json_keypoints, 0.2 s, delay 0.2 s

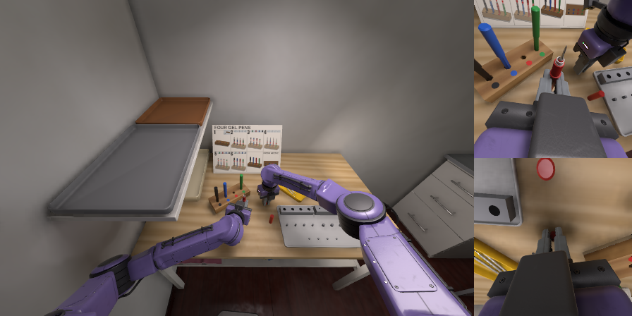R 612 -109 792, 0 0 -100, -32 95 0, 11. L 545 3 872, 84 -22 -50, -25 -97 0, 11. Base. Camera 135 6 1492, 76 5 -65, 7 -100 0
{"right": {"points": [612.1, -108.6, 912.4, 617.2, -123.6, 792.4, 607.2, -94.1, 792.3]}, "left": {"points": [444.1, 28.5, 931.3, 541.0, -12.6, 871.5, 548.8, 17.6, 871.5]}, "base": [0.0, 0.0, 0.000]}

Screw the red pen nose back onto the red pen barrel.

{"right": {"points": [611.8, -108.5, 1021.7, 614.7, -118.3, 901.7, 608.3, -99.4, 901.7]}, "left": {"points": [444.0, 28.6, 931.6, 542.3, -7.1, 871.9, 547.3, 12.2, 871.9]}}
